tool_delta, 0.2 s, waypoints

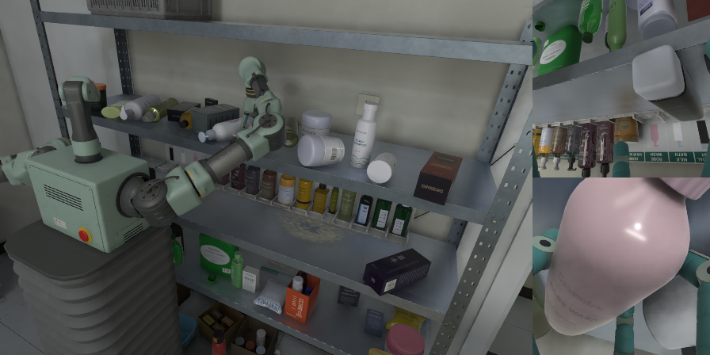R -12 386 1184, 11 97 20, -87 0 49, 66, tips 0 -57 146, 25 18 145, -28 21 145. L -679 695 1255, 43 85 30, -85 27 45, 142, tips 0 82 147, 71 -41 147, -71 -41 147. Base. Camera 1766, 2 44 90, 100 -5 0

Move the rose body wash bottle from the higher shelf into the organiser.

R505500491499500500485t500542491i491473490m513468488 L501500499499500500500 B500500500
